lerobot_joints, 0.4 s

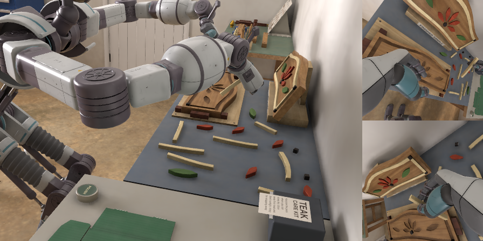R joints 129 44 -85 99 101 -52 111, 817 10 180, -11 93 -34, 66 -19 -73, 10, tips 22 43 153, 33 74 154, 9 73 154. L joints 121 81 -78 105 128 -68 68, 661 333 171, -26 -91 -32, -68 -6 73, 30, tips 21 -33 153, 33 -83 155, 9 -83 155. Torso joints 274. Camera 721 -1272 609, -9 89 -44, 99 13 6
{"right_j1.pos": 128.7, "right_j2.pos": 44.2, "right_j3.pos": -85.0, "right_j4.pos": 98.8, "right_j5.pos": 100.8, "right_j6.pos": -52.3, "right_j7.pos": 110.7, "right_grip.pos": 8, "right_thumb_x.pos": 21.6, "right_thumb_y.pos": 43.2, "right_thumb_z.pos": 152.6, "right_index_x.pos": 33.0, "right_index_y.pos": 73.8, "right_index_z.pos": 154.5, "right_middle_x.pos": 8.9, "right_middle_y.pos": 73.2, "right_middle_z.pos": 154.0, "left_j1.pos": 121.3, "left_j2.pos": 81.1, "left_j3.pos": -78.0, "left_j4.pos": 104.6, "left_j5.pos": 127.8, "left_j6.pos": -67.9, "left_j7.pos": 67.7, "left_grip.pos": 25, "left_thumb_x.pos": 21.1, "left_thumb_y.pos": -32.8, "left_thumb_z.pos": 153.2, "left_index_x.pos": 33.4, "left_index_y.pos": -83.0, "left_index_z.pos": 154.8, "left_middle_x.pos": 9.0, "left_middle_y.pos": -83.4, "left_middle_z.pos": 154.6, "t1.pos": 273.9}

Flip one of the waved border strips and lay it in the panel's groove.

{"right_j1.pos": 125.4, "right_j2.pos": 36.8, "right_j3.pos": -83.1, "right_j4.pos": 97.1, "right_j5.pos": 101.1, "right_j6.pos": -41.0, "right_j7.pos": 127.7, "right_grip.pos": 0, "right_thumb_x.pos": 21.8, "right_thumb_y.pos": 48.2, "right_thumb_z.pos": 151.4, "right_index_x.pos": 32.6, "right_index_y.pos": 71.0, "right_index_z.pos": 153.7, "right_middle_x.pos": 8.3, "right_middle_y.pos": 70.7, "right_middle_z.pos": 152.8, "left_j1.pos": 118.6, "left_j2.pos": 75.6, "left_j3.pos": -80.3, "left_j4.pos": 108.0, "left_j5.pos": 130.3, "left_j6.pos": -50.1, "left_j7.pos": 87.1, "left_grip.pos": 25, "left_thumb_x.pos": 21.2, "left_thumb_y.pos": -32.7, "left_thumb_z.pos": 153.2, "left_index_x.pos": 33.4, "left_index_y.pos": -83.1, "left_index_z.pos": 154.8, "left_middle_x.pos": 9.0, "left_middle_y.pos": -83.4, "left_middle_z.pos": 154.6, "t1.pos": 275.5}
